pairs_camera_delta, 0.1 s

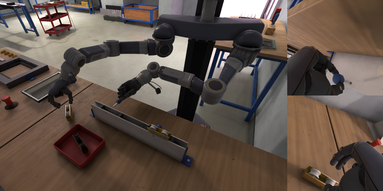R -382 38 727, 2 76 65, -93 25 -27, 38, tips 15 20 124, 24 74 125, 6 73 125, -10 40 66, -22 39 59. L -116 24 738, -55 53 -65, 59 -31 -75, 7, tips 16 -32 124, 16 -63 125, 7 -45 63, -10 -43 56, -22 -42 51. Base. Camera 575, -2 -76 -65

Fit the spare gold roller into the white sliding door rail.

R: position x=+0 y=+3 z=+3 grip=-1 thumb thumb_x=+0 thumb_y=+2 thumb_z=+0 index index_x=-1 index_y=+0 index_z=+0 middle middle_x=+0 middle_y=+0 middle_z=+0 ring ring_x=+0 ring_y=+0 ring_z=+0 little little_x=+0 little_y=+0 little_z=+0 | L: position x=+0 y=+0 z=+0 grip=-7 thumb thumb_x=+2 thumb_y=-17 thumb_z=-6 index index_x=+3 index_y=+17 index_z=-6 middle middle_x=+0 middle_y=+0 middle_z=+1 ring ring_x=+0 ring_y=+0 ring_z=+0 little little_x=+0 little_y=+0 little_z=+0 | base forward=+0 left=+0 turn_left=+0.0
